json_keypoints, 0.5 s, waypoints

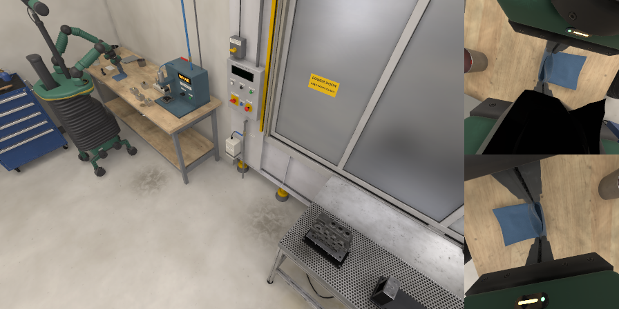R 573 -4 211, 23 5 -97, 97 2 23, 4. L 571 93 234, 23 -10 -97, -97 -2 -23, 2. Base. Camera -597 -2627 1442, 53 44 -72, 63 -77 -1
{"right": {"points": [544.8, -10.6, 327.4, 561.2, -4.4, 208.1, 584.1, -4.0, 213.6]}, "left": {"points": [542.9, 105.3, 350.5, 560.2, 92.9, 231.9, 581.6, 93.3, 237.0]}, "base": [0.0, 0.0, 0.000]}

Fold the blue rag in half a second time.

{"right": {"points": [444.6, -14.1, 263.4, 490.4, -7.5, 152.0, 512.7, -7.2, 164.1]}, "left": {"points": [441.5, 102.4, 276.8, 489.2, 90.6, 166.9, 506.8, 90.9, 176.3]}, "base": [-0.2, 0.0, 0.000]}
